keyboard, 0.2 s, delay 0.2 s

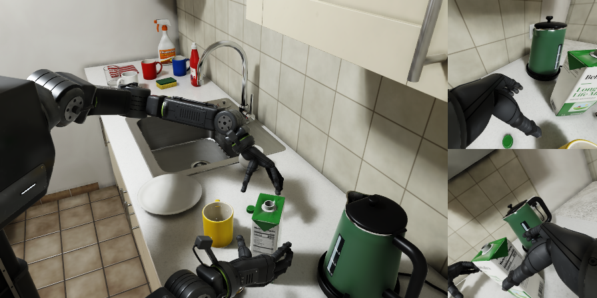R 76 544 510, 25 24 94, 97 0 -25, 81, tips 13 -10 103, 18 89 104, 3 90 105, -11 90 102, -24 88 86. L 93 583 734, -8 80 -59, -100 -8 3, 78, tips 13 6 104, 17 -85 105, 4 -85 105, -10 -85 102, -23 -84 88. Camera 706, 0 53 85, 100 1 0

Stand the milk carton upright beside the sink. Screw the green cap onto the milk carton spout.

R> a1 L> a4 f4 w11 i7 q2 l1
